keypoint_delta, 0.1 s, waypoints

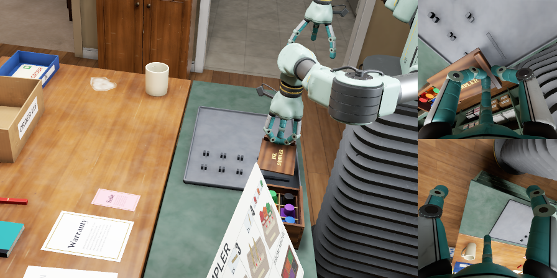R 403 615 1497, 0 100 0, -25 0 -97, 142, tips 0 -82 147, 71 41 147, -71 41 147. L 266 730 1092, 0 100 0, 21 0 98, 6, tips 0 16 143, 5 -7 140, -6 -6 140. Base. Camera 1635, 5 56 82, 100 -10 0

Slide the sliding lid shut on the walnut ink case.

R500500500 L515510488501501493503500502t500480488i483513486m517513486 B501500500
